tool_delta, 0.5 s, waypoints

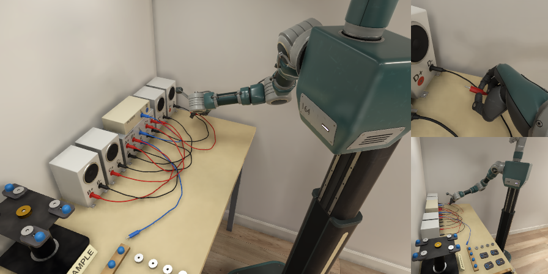R -20 726 1139, -28 91 31, 52 -13 84, 1, tips 18 34 106, 19 57 107, 6 44 64, -10 41 58, -22 41 52. Base. Camera 776, 3 60 80, 100 -4 0

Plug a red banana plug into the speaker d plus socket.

R572489549504504478499t501509496i502491496m500501499r499501498l500500499 B500500500
